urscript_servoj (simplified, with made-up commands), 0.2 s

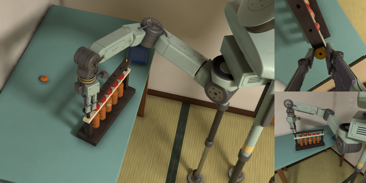R joints 50 103 -75 89 -76 105 -161, 752 -34 973, 0 0 -100, -41 91 0, 25. Torso joints 609. Base. Camera 886 1045 2300, -19 -63 -75, -98 21 7
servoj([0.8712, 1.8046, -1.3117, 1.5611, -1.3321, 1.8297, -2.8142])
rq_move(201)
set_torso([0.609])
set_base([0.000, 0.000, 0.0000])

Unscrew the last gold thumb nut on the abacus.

servoj([0.8809, 1.8272, -1.3330, 1.5633, -1.3058, 1.7984, -2.4281])
rq_move(179)
set_base([0.000, 0.000, 0.0001])
